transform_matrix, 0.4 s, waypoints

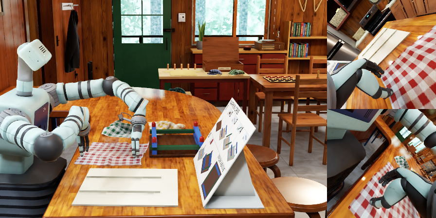R 317 -79 1036, 0 0 -100, 1 100 0, 43, tips 12 12 104, 17 66 106, 4 67 105. L 535 -92 1036, 0 0 -100, -7 100 0, 42, tips 12 -12 105, 18 -68 106, 3 -66 105. Base. Camera 695 -1695 1626, -3 97 -24, 100 3 0
right matrix: -1.000 0.009 -0.001 0.317 0.009 1.000 -0.002 -0.079 0.001 -0.002 -1.000 1.036; gripper: 0.043; thumb: 0.012 0.012 0.104; index: 0.017 0.066 0.106; middle: 0.004 0.067 0.105
left matrix: -0.998 -0.066 -0.001 0.535 -0.066 0.998 0.002 -0.092 0.000 0.002 -1.000 1.036; gripper: 0.042; thumb: 0.012 -0.012 0.105; index: 0.018 -0.068 0.106; middle: 0.003 -0.066 0.105
base: 0.000 0.000 0.000

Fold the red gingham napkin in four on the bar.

right matrix: -1.000 0.021 -0.001 0.320 0.021 1.000 0.000 -0.003 0.001 0.000 -1.000 1.031; thumb: 0.012 0.011 0.104; index: 0.018 0.067 0.106
left matrix: -0.999 -0.040 0.000 0.539 -0.040 0.999 0.000 -0.015 0.000 0.000 -1.000 1.031; index: 0.018 -0.067 0.105
